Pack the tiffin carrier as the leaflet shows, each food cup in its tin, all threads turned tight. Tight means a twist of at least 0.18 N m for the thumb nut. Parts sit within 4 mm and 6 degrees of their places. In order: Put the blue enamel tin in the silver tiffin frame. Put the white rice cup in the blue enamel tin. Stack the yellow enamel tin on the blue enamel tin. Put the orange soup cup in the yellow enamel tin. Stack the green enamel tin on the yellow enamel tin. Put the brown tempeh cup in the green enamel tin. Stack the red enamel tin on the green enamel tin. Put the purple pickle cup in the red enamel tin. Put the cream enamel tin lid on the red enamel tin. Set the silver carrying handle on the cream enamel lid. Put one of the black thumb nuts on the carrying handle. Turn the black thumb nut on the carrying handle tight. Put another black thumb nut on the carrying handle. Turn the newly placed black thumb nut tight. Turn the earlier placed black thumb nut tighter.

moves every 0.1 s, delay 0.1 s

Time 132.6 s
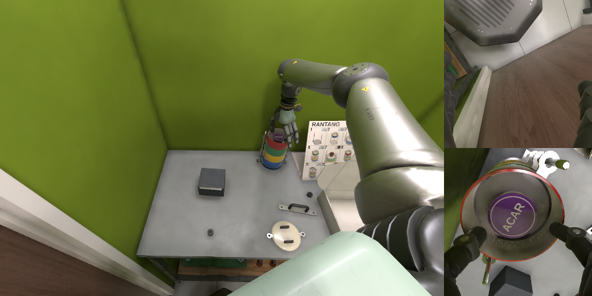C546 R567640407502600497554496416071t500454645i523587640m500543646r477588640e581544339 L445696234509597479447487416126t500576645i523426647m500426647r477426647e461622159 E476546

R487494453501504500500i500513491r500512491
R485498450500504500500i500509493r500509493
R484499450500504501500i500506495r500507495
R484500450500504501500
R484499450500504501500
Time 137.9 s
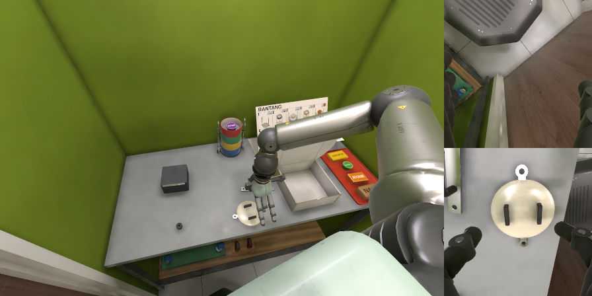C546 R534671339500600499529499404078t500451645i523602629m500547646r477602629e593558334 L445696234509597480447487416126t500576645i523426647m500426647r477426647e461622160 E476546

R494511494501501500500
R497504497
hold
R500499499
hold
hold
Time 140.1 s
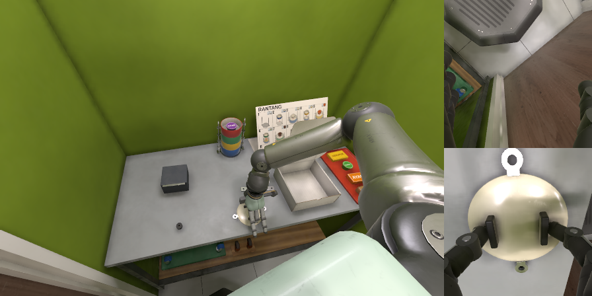C546 R532688337500600499527500404060t500459645i523599632m500537646r477601630e588567336 L445696234509597480447487416126t500576645i523426647m500426647r477426647e461622160 E476546

Rt500508499i500498502m500483497r500496504
Rt500510499i500495504m500482497r500492506
Rt500512498i500493505m500482497r500492506
Rt500513498i500493505r500494505
Ri500493505r500493504
Ri500493504r500493504
R500498499r500494504
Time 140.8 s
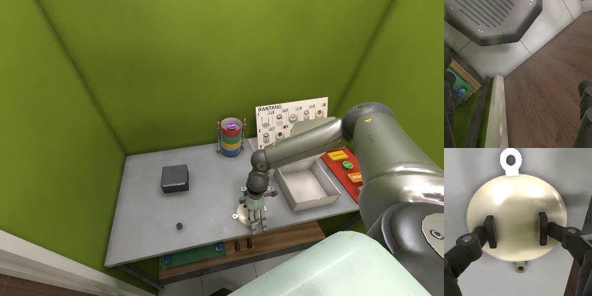C546 R532688337500600500527500404059t500460645i523590639m500536646r477590639e588567336 L445696234509597480447487416126t500576645i523426647m500426647r477426647e461622160 E476546

R500491499i500496502r500493504e500493501
R499481499i500495503r500493504
R499467500i500494503r500495502
R499456501i500495502r500496502
R499448505500501500500
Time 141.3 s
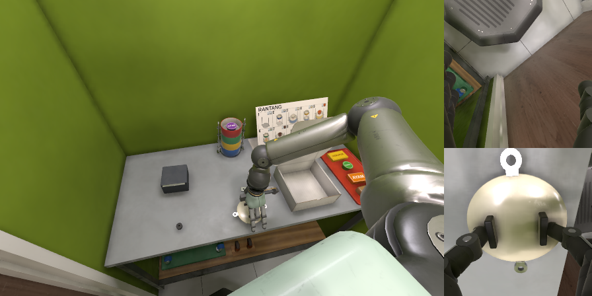C546 R532678337500600500527500404059t500460645i523581644m500536646r477581644e592560335 L445696234509597480447487416126t500576645i523426647m500426647r477426647e461622160 E476546

R498447509i500497501r500497501e509473497
R497447516500503500500e505472497
R496450521500504499500
R495451525500505499500
R495454526500505500500
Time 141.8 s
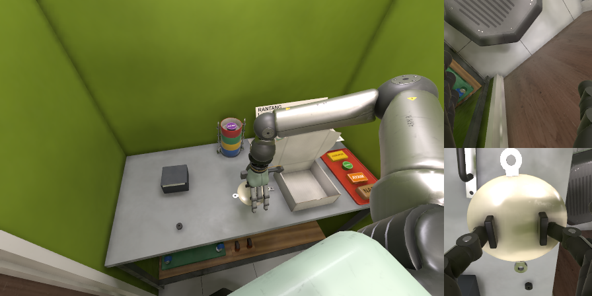C546 R530650346500600500522500403059t500460645i523578645m500536646r477578645e595546333 L445696234509597480447487416126t500576645i523426647m500426647r477426647e461622160 E476546

R495455527500505500500e494475500
R496460524500505499500e490471501
R496468519e489474501
R497479512500502500500e492481500
R498490505e495490500
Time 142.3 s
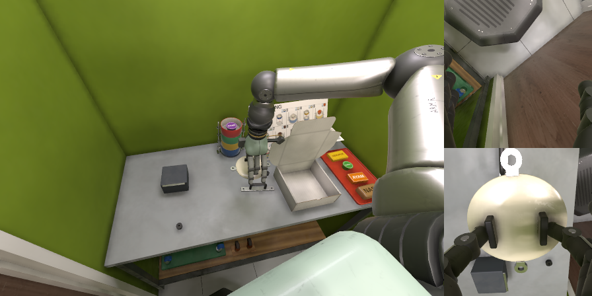C546 R528630359500600500515500401059t500460645i523578645m500536647r477578645e592533333 L445696234509597480447487416126t500576645i523426647m500426647r477426647e461622160 E476546

hold
hold
hold
B500499501
B504496511
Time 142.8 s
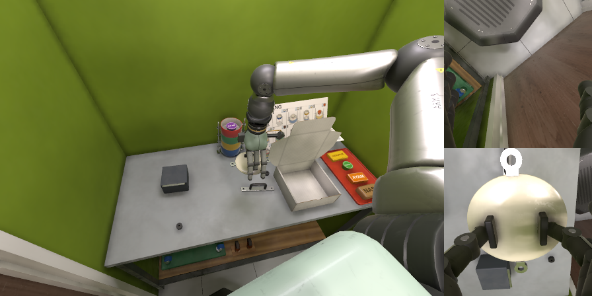C546 R528629360500600500514500401059t500460645i523578645m500536647r477578645e592533333 L445696234509597480447487416126t500576645i523426647m500426647r477426647e461622160 E476546

B512489528
B519483545
R500501504 B523479554
B522480552
B518484540
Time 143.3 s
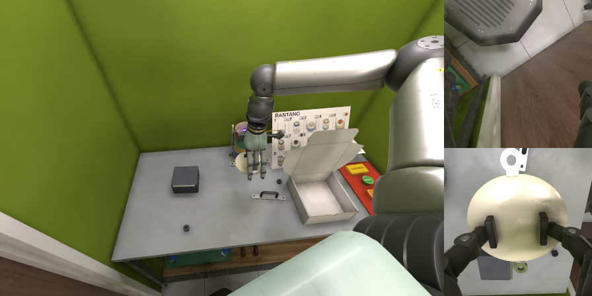C546 R528629360500600500514500401059t500460645i523578645m500536647r477578645e590533336 L445696234509597480447488416126t500576645i523426647m500426647r477426647e463622161 E476546

B509491522
hold
hold
R500497495
hold
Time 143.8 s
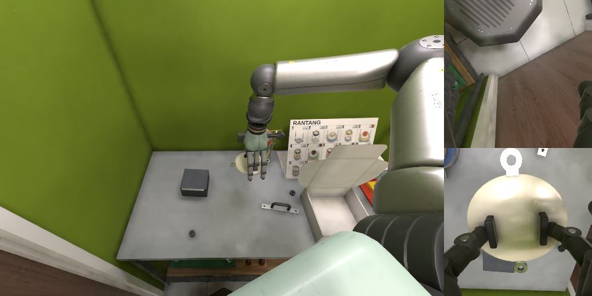C546 R528628360500600500514500401059t500460645i523578645m500536647r477578645e592533333 L445696234509597480447488416126t500576645i523426647m500426647r477426647e461622160 E476546

hold
hold
hold
hold
hold
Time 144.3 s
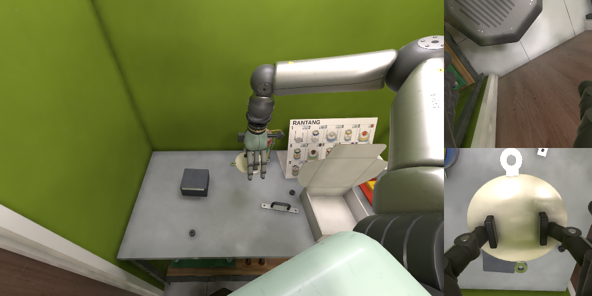C546 R528629360500600499514499401059t500460645i523578645m500536647r477578645e592533332 L445696234509597479447487416126t500576645i523426647m500426647r477426647e461622159 E476546

R500498499
R502499506
R505500514500501500500
R509499525500502500500
R513499534500502500500
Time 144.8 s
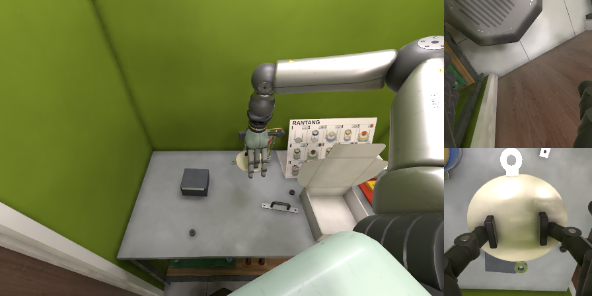C546 R530629365500600499513500401059t500460645i523578645m500536647r477578645e591533333 L445696234509597480447487416126t500576645i523426647m500426647r477426647e461622160 E476546

R516499540500503500500
R517498543500503500500
R518498545501503499500
R517498546501503499500
R517498545501503500500e474499510
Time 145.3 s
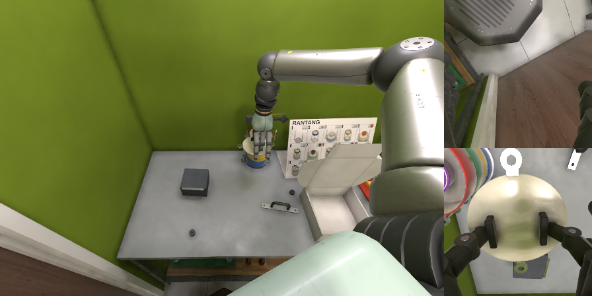C546 R539629388500600499508499400059t500460645i523578645m500536647r477578645e584534337 L445696234509597480447487416126t500576645i523426647m500426647r477426647e461622160 E476546

R517498545501503500500e469501511
R517498543501503500500
R515500537501503500500
R509503525
R504505512
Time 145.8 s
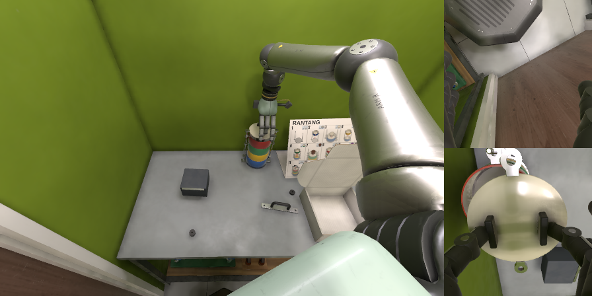C546 R547629411499600499503499400059t500460645i523578645m500536647r477578645e567538342 L445696234509597480447487416126t500576645i523426647m500426647r477426647e461622159 E476546

R502504503
hold
hold
hold
R499499499
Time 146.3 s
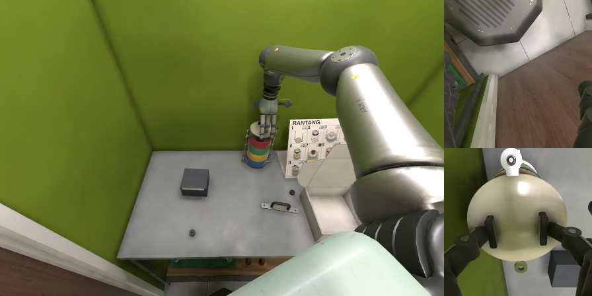C546 R548631413500600500503500400059t500460645i523578645m500536647r477578645e566539343 L445696234509597480447487416126t500576645i523426647m500426647r477426647e461622160 E476546

R499500499500501499500
R499502499
R499504498
R500506498
R500506498
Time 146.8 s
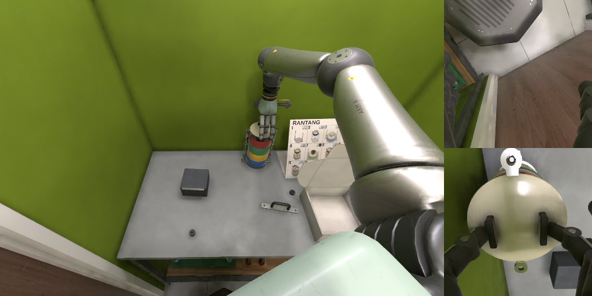C546 R548633413500600499502499400059t500460645i523578645m500536647r477578645e565541343 L445696234509597480447487416126t500576645i523426647m500426647r477426647e461622160 E476546

hold
hold
hold
hold
hold
R500504498
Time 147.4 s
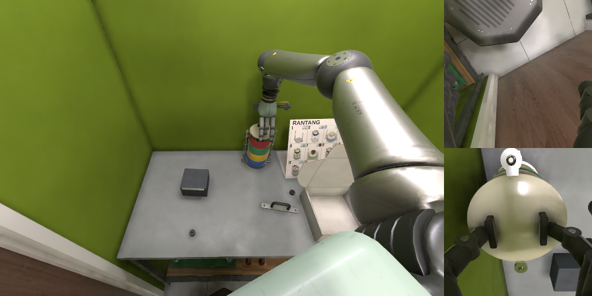C546 R548635413500600499502499400059t500460645i523578645m500536647r477578645e565541343 L445696234509597480447487416126t500576645i523426647m500426647r477426647e461622160 E476546

R500509498
R500511498500499500500
R499509498t500509499m500486498
R499505498t500503500m500495500
Rt500499500m500501500
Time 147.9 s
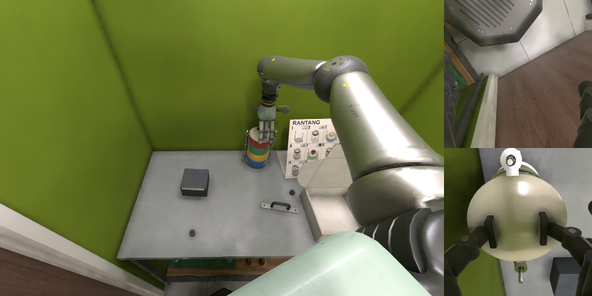C546 R548640413500600499503499400059t500460645i523578645m500537647r477578645e564544343 L445696234509597480447487416126t500576645i523426647m500426647r477426647e461622160 E476546

hold
R500499498t500499500m500501500
Rt500499500
Rt500497501m500503500
Rt500496501m500504500
Rt500496501m500503500
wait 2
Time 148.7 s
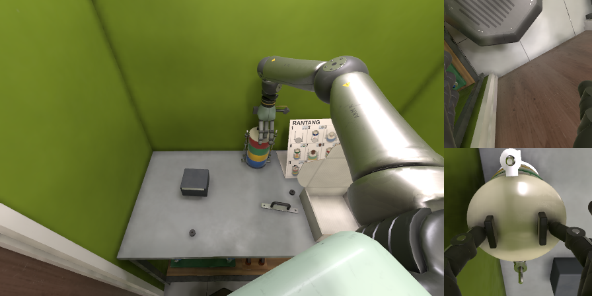C546 R548640413500600500503500400069t500455646i523578645m500541647r477578645e565544344 L445696234509597480447487416126t500576645i523426647m500426647r477426647e461622160 E476546

Rt500498500
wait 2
R500492498
R500483497t500487499i500525484m500498500r500525484
R501471491t500491499m500495500
R504465482500501500500t500497499m500491500
R508475467500503500500t500504500m500489500
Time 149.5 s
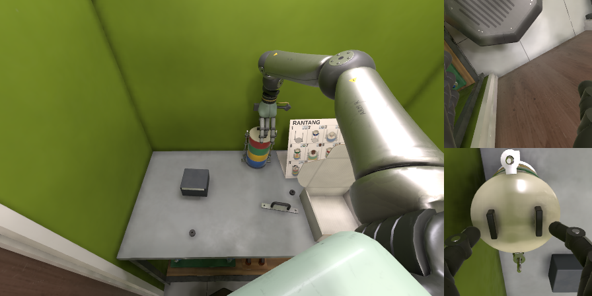C546 R549631411500600500503500400075t500447645i523598633m500539647r477598633e571537341 L445696234509597479447487416126t500576645i523426647m500426647r477426647e461622159 E476546

R511492454500504500500t500506500m500488500
R512504449500504500500t500509500m500495500
R512511449500504500500t500511500m500494500e546504479
R511514450499503500500t500512500m500496500e541506478
R510513449499503500500t500510500e539510477
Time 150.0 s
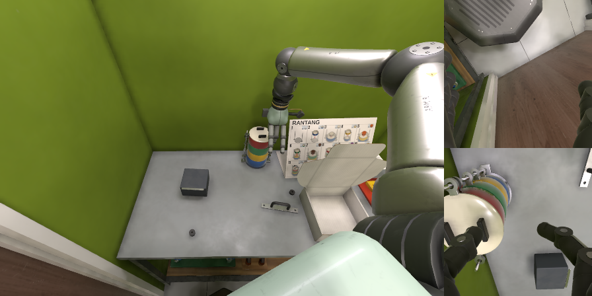C546 R555630388500600501495501400053t500456645i523602629m500527647r477602629e598536330 L445696234509597480447487416126t500576645i523426647m500426647r477426647e461622160 E476546

R511513449499504500500t500511500e537513476
R512513449500504500500t500511500e534513475
R512513449499504500500t500505500m500498500
R511515450499504501500t500503499i500499501m500493498r500499501
R510520453500504501500t500502500i500501500m500500499r500501500
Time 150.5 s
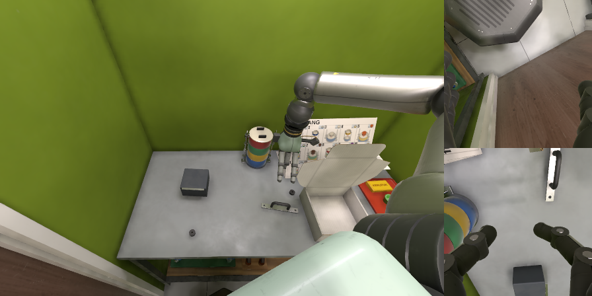C546 R561638361500600500488500401037t500469645i523602629m500524647r477602629e617544316 L445696234509597480447487416126t500576645i523426647m500426647r477426647e461622160 E476546

R510527458500504500500t500505500m500501500
R508537467t500504499i500499500m500499500r500499501
R504544478t500506498i500497503m500491498r500497503e504515497
R502546488t500503500i500501499m500501501r500500499e497516504 Le500502499
R501543496i500504496m500504501r500502498e493513507
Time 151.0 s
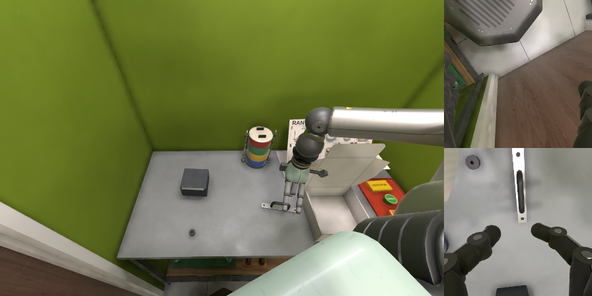C546 R565656344500600500484500401027t500474644i523599632m500518645r477601631e621553311 L445696235509597480447488416126t500576645i523426647m500426647r477426647e461622160 E476546

R500532498t500500501i500504497r500502498
R499521499i500503497
R499509499
R500501498500500500500i500501499
hold
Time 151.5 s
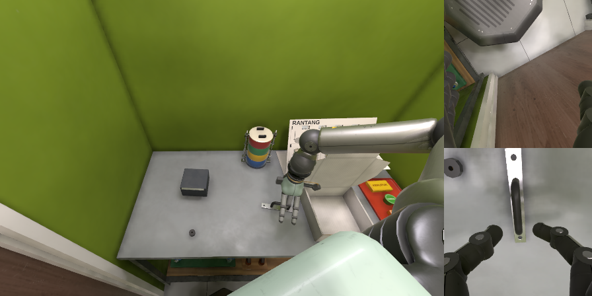C546 R566670343500600500484500401032t500474645i523603629m500524647r477603629e619556314 L445696234509597480447487416126t500576645i523426647m500426647r477426647e461622160 E476546

R500499499
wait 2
R499499499
hold
R499499499
hold
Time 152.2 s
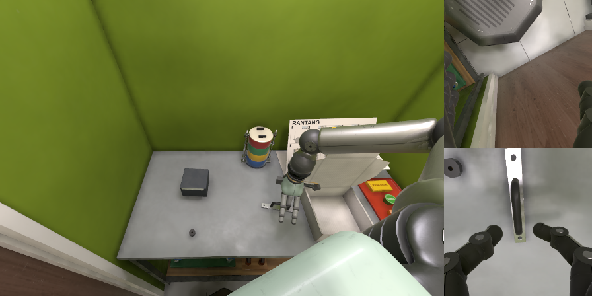C546 R566670343500600500484500401032t500474645i523603629m500524647r477603629e619556314 L445696234509597480447487416126t500576645i523426647m500426647r477426647e461622160 E476546

hold
R500505499t500504500m500496500
R500512500t500503499i500499501m500496499r500499501e497506503
R500519500t500506498i500496504m500490497r500496503e495509505
R500522499t500502500i500499500m500499500r500501500
R500518499t500502500i500499500m500497500r500501500
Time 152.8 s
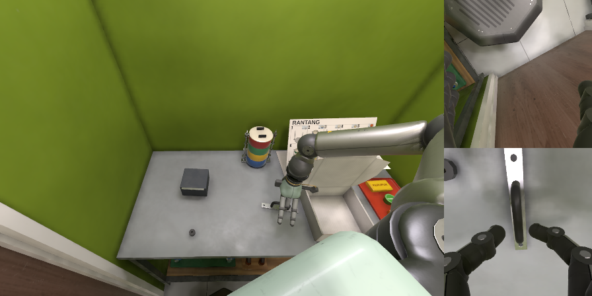C546 R566678343500600500483500401021t500478644i523600631m500517645r477600631e616559316 L445696234509597480447487416126t500576645i523426647m500426647r477426647e461622160 E476546

R499512499t500499501i500502498m500503502
R499505499t500500501m500502501
hold
Rr500501499
Rt500502500m500498500
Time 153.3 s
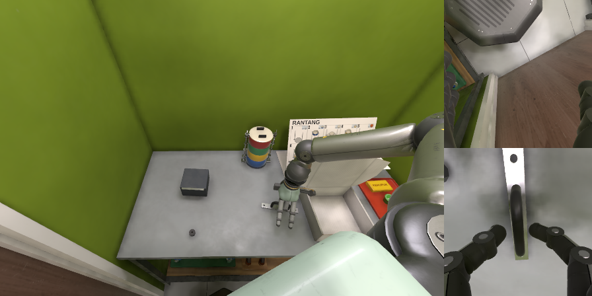C546 R566681343500600500484500401024t500478645i523602629m500520647r477601631e615560317 L445696234509597480447487416126t500576645i523426647m500426647r477426647e461622160 E476546

Rt500505500m500495500
Rt500506500
Rm500495500
Rt500506500m500495500
Rt500501500m500499500
Rt500505499i500499501m500494498r500501499
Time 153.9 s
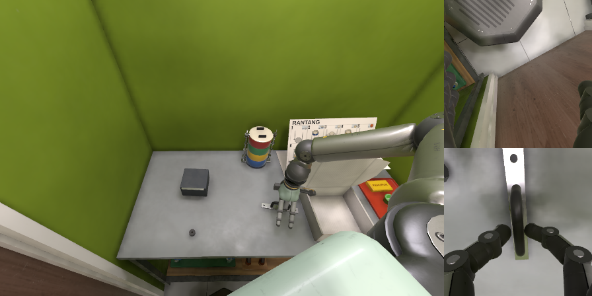C546 R566681343500600500484500401011t500485645i523602629m500513647r477601631e615560317 L445696234509597480447487416126t500576645i523426647m500426647r477426647e461622160 E476546

Rt500508497i500495504m500488495r500498502
Rt500511495i500494505m500483492r500495504
Ri500494505m500485493r500493506
Rt500510496i500494505m500485494r500493506
Ri500494505r500494505
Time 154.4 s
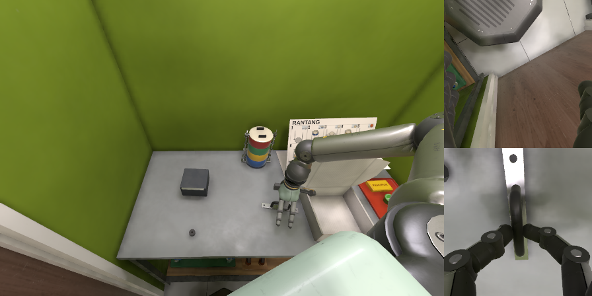C546 R566681343500600500483500401007t500487644i523597634m500511646r477595635e615560317 L445696234509597480447487416126t500576645i523426647m500426647r477426647e461622160 E476546

Ri500493505r500495504
Ri500493504
R499492499t500510496i500494504m500485493
R499483499i500493504
R498470499i500493504
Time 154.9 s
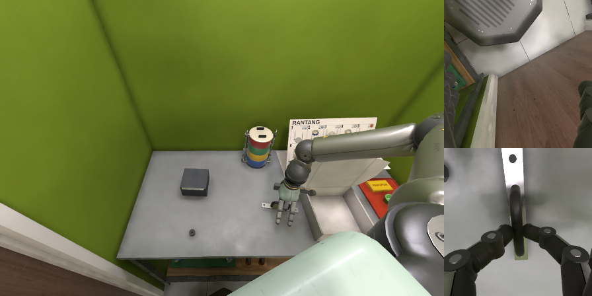C546 R566679343500600500483500401007t500487645i523587641m500511646r477588640e617559316 L445696234509597480447487416126t500576645i523426647m500426647r477426647e461622160 E476546

R495460499i500496502r500501499
R489454501500499500500i500497501
R482453503i500497501r500501499
R475455507499498499500
R471459511499497499500i500497501
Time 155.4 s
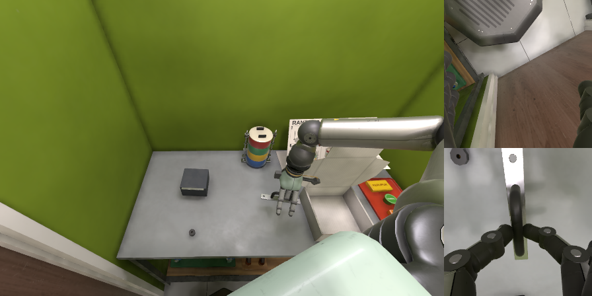C546 R560657345500600500485500401007t500487645i523580644m500511646r477585643e617554315 L444696234509597480447487416126t500576645i523426647m500426647r477426647e461622160 E476546

R474462519500496500500e481485520 Le500500501
R479465529500496500500
R488471537500497500500e478484518
R494476542500497500500e479477516
R498477544500497500500e476476516
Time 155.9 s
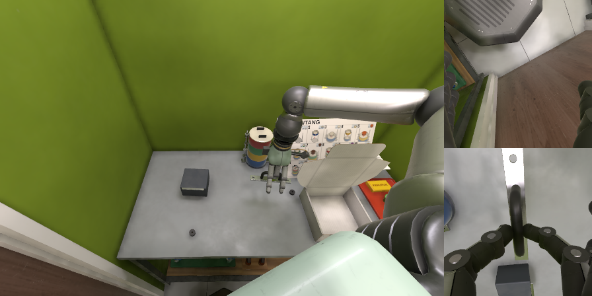C546 R550639360500600499491499400007t500487645i523578645m500511646r477584643e607544325 L445696234509597480447487416126t500576645i523426647m500426647r477426647e461622160 E476546

R498477546
R498479545501498500500
R498479545501497500500e471482515
R498478545501497499500e465479516
R498477546501497499500
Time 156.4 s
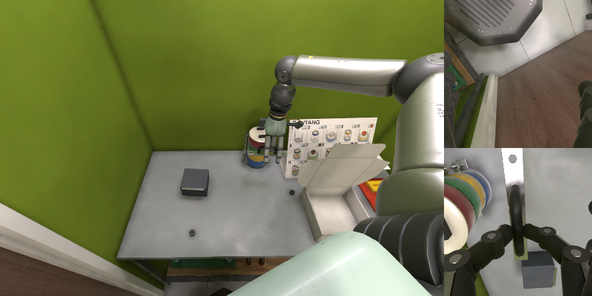C546 R549628385500600499496499400007t500487645i523578645m500511646r477584643e592535333 L445696234509597480447487416126t500576645i523426647m500426647r477426647e461622160 E476546

R498478545500497500500
R499480544500497500500
R499487542
R499496536501499499500
R499505521502499499500
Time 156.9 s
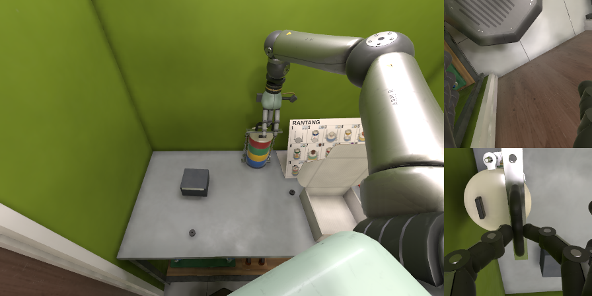C546 R548620410500600498501498400007t500487645i523578645m500511646r477584643e566534342 L445696234509597480447487416126t500576645i523426647m500426647r477426647e461622160 E476546

R500510507
R502507499501500500500
hold
hold
hold
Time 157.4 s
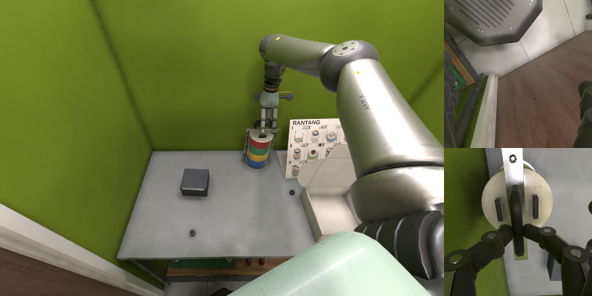C546 R548623413500600499502499400007t500487645i523578645m500511646r477584643e564537342 L445696234509597480447487416126t500576645i523426647m500426647r477426647e461622160 E476546

hold
R499499499
hold
R500500498500501500500
R499502498
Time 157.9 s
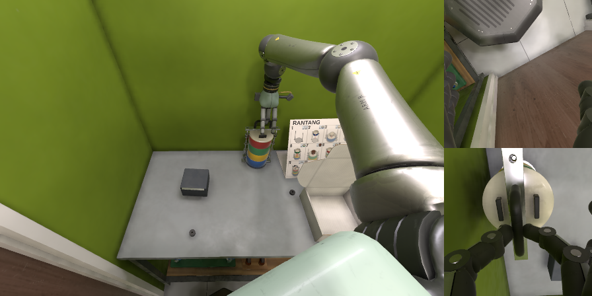C546 R548624414501600500502500400007t500487645i523578645m500511646r477584643e564537342 L445696234509597480447487416126t500576645i523426647m500426647r477426647e461622160 E476546

R499504498
R499505498
R500506498
R500505498
hold
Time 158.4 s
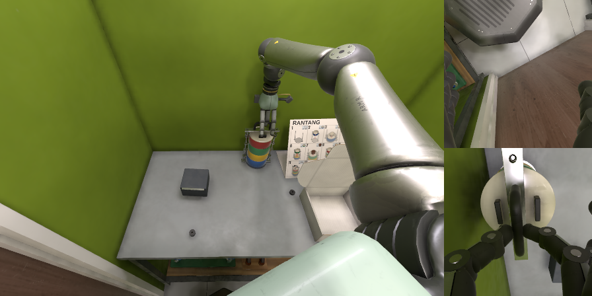C546 R548627414501600499501499400007t500487645i523578645m500511646r477584643e564539343 L445696234509597480447487416126t500576645i523426647m500426647r477426647e461622160 E476546

hold
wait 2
R499498498
R499497498
hold
R499498497
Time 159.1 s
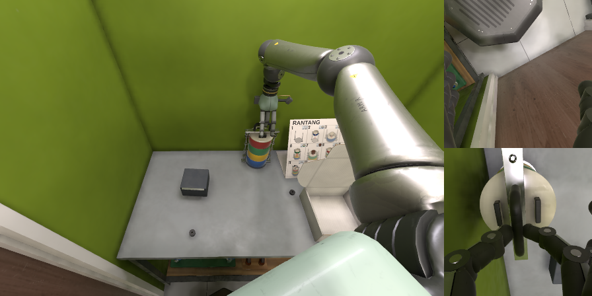C546 R548627414501600499501499400007t500487645i523578645m500511646r477584643e564539343 L445696234509597480447487416126t500576645i523426647m500426647r477426647e461622160 E476546

hold
hold
R500502499
R500505499
R500507498
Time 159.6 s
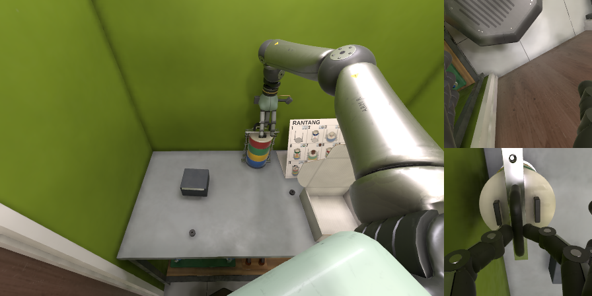C546 R548628414501600499501499400007t500487645i523578645m500511646r477584643e564540343 L445696234509597480447487416126t500576645i523426647m500426647r477426647e461622160 E476546

R500506498t500508497m500489495r500504498
R500504497t500503499m500496499r500501499
Rt500499500m500501500r500499500
Rr500499501
Rt500499500r500497502
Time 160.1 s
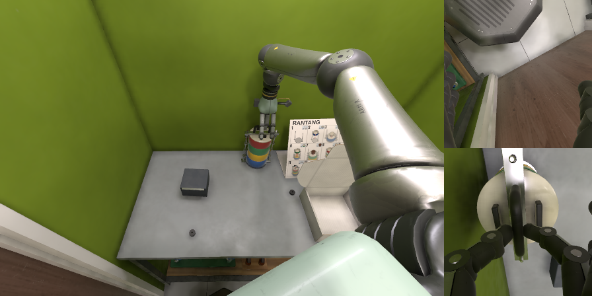C546 R548631413501600499501499400009t500486645i523578645m500513647r477584643e565541343 L445696234509597480447487416126t500576645i523426647m500426647r477426647e461622160 E476546

Rt500499500m500501500
Rt500497500i500505498m500503500r500503498
Rt500492500i500511494m500508500r500510494
Rt500492500i500516491r500513491
Rt500495500i500516490r500513491
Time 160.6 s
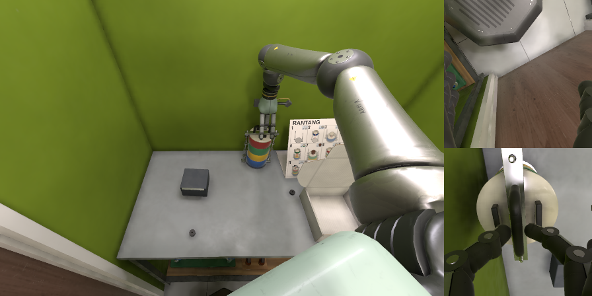C546 R548631413501600499501499400019t500481645i523584642m500517646r477588640e565541343 L445696234509597480447487416126t500576645i523426647m500426647r477426647e461622160 E476546

Ri500514491r500509493
Ri500509493r500508494
Ri500505496
Ri500503497r500503497
Rr500502498
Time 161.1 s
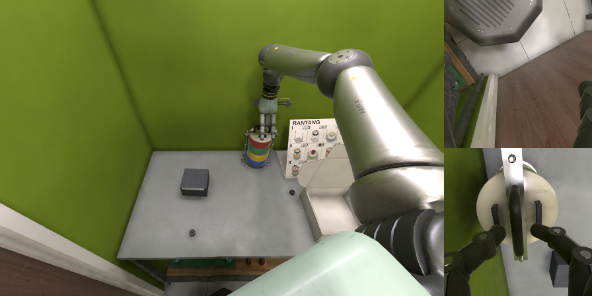C546 R548631413501600499501499400026t500478645i523600632m500521646r477601631e565541343 L445696234509597480447487416126t500576645i523426647m500426647r477426647e461622160 E476546

Rr500503497
Ri500503497
R499497499
R499491499
R500483498
R500471496
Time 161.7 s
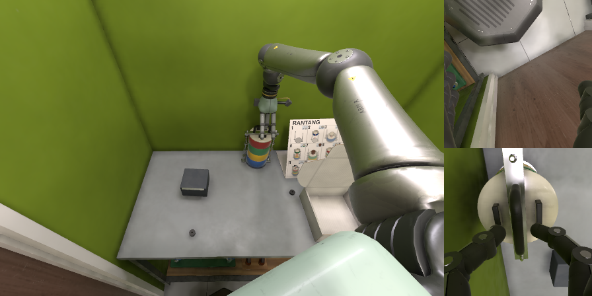C546 R548629414500600499501499400026t500478645i523600631m500521646r477600632e565539343 L445696234509597480447487416126t500576645i523426647m500426647r477426647e461622160 E476546

R501462494t500498500m500502500
R504466488499501498500t500495500m500505500
R507479482498503495500t500494500m500506500
R509499475496504490500e504490496
R511516471495505487500e499495499
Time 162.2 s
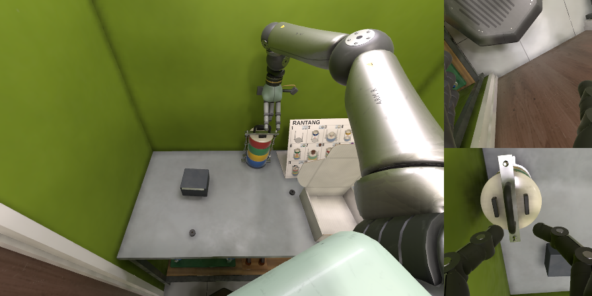C546 R550615409505600498498498400034t500474645i523600631m500526647r477600631e568530341 L445696234509597480447488416126t500576645i523426647m500426647r477426647e461622160 E476546

R512528468495506486500e500504501
R513534467495506487500e502511502
R514537466495506487500e500515503
R514537466496506487500
R513536466496506487500
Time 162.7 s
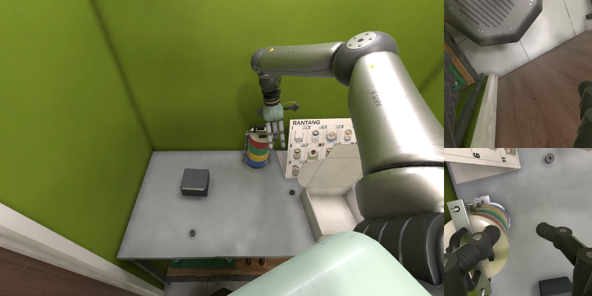C546 R558632391529595487486491401038t500472645i523600631m500527647r477600631e569535341 L445696234509597480447487416126t500576645i523426647m500426647r477426647e461622160 E476546

R513536466495506487500
R513536467495505487500
R513537467496505487500
R513538468496506487500
R513539469496506488500e477530504
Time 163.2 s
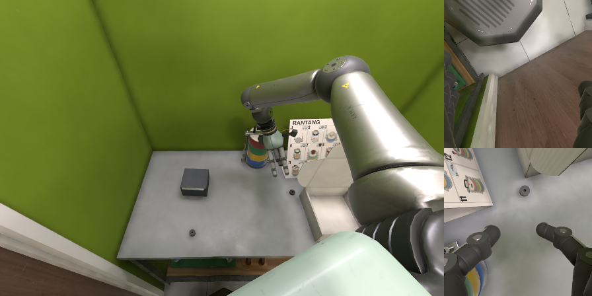C546 R566652373549583476473488404038t500472645i523600631m500527647r477600631e563549344 L445696234509597480447487416126t500576645i523426647m500426647r477426647e461622160 E476546

R511542474496505489500
R508544480497504491500
R505544486
R503541492
R501531496
